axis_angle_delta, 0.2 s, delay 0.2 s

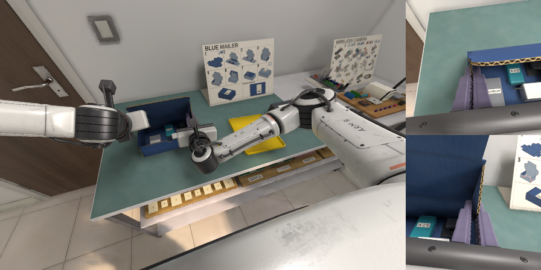R 578 -102 949, 97 -6 -22, -6 -100 0, 8. L 555 105 977, 73 0 -69, 3 -100 3, 2. Base. Head -17 49. Camera 145 -23 1325, 63 -20 -75, -30 -95 0

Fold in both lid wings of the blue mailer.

right position: 0.1 0.0 0.0; rotation: -0.56 0.81 -0.19 0.1; gripper: 0.0
left position: 0.0 -0.1 0.0; rotation: -0.65 0.73 -0.22 0.4; gripper: 0.0
base: 0.0 0.0 0.0
head: 0.1 0.0
